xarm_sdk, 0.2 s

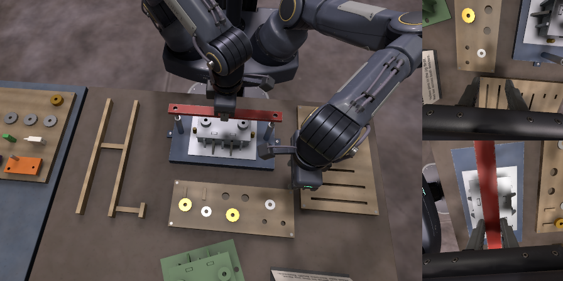R 396 2 155, 0 0 -100, 100 0 0, 26. L 556 169 170, 0 0 -100, -100 0 0, 44. Base. Camera 765 11 801, -40 -5 -91, -10 100 -2
right.set_servo_cartesian([396.1, 1.7, 154.8, 179.9, 0.0, 90.0])
right.set_gripper_position(200)
left.set_servo_cartesian([555.5, 169.5, 169.8, 180.0, -0.2, -89.7])
left.set_gripper_position(337)
base.move(0.0, 0.0, 0.0)

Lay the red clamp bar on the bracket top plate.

right.set_servo_cartesian([396.3, 1.8, 151.2, 179.9, 0.0, 90.0])
right.set_gripper_position(0)
left.set_servo_cartesian([555.4, 169.5, 169.9, 180.0, -0.2, -89.7])
base.move(0.0, 0.1, 0.0)
